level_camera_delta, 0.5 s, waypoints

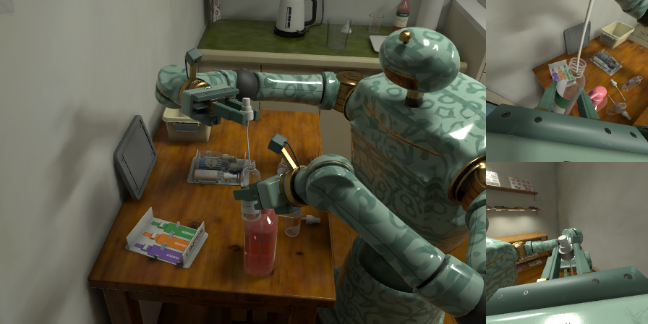R 12 410 681, 73 -8 -68, -68 -21 -70, 25. L 18 558 640, -62 57 55, 74 19 64, 37. Base. Camera 1618, 1 60 80, 100 -1 0

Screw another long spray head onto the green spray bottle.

R506563484500500500496 L500500500500500500495 B500500500
